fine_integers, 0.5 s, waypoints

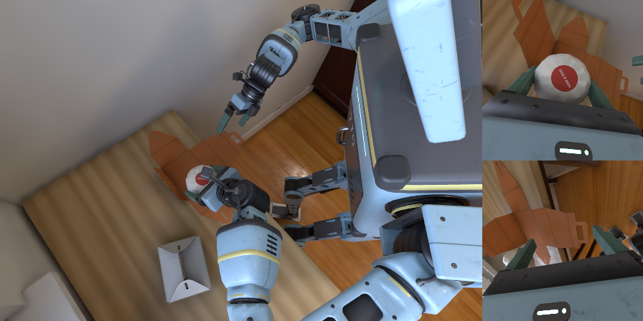R 406 -148 69, 36 39 -85, -58 -62 -53, 110. L 472 69 103, 58 -40 -71, -57 -82 -1, 92. Base. Camera 419 327 819, -6 -42 -90, -99 -8 11
40593,-14773,6915,-24274,9592,-2676,11000,47206,6931,10344,25917,-8240,10637,9154,0,0,0

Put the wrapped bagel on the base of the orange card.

40585,-14755,6925,-24269,9587,-2675,11000,51725,1271,5970,24932,-9780,10236,8800,-2,3,1
